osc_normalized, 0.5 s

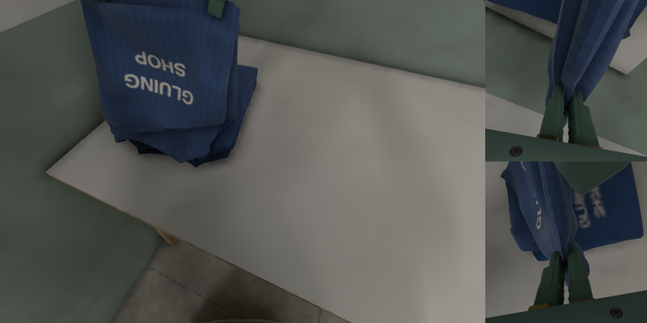R 572 35 1102, 24 30 -92, 95 -24 17, 7. L 621 218 1106, 21 41 -89, -96 24 -12, 7. Base. Head 0 54. Camera 200 0 1227, 58 0 -81, 0 -100 0

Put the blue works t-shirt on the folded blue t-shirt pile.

[0.198, -0.029, -0.218, -0.028, -0.027, -0.003, 0.92, 0.204, -0.028, -0.219, -0.021, 0.032, 0.001, 0.90, 0.000, 0.000, 0.000, 0.000, 0.000]
